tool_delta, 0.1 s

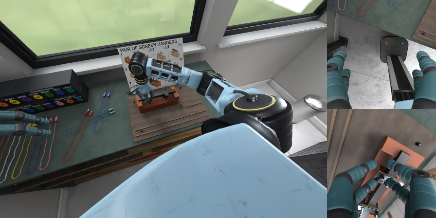R -98 497 377, 0 100 0, -72 0 70, 14, tips 18 -15 131, 19 15 131, -19 15 131, -19 -16 131. L -342 250 62, 0 100 0, 81 0 59, 112, tips 19 66 131, 19 -66 131, -19 -66 131, -19 66 131. Base. Head -36 58. Camera 630, 0 85 52, 100 0 0

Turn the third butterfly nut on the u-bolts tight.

R498509499500500559499i500500500m500500500r500501500 L500500500 B500500500
